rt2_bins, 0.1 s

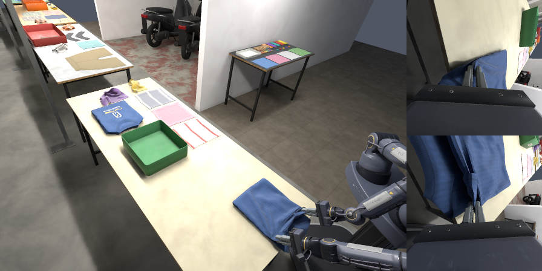R 457 32 47, 58 -48 -65, 27 -64 72, 4. L 636 179 47, 58 -48 -65, 27 -64 72, 7. Base. Camera 1069 649 1045, -6 -76 -64, -100 1 8

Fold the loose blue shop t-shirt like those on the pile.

0 128 128 128 128 128 128 255 128 128 128 128 128 128 240 128 128 128
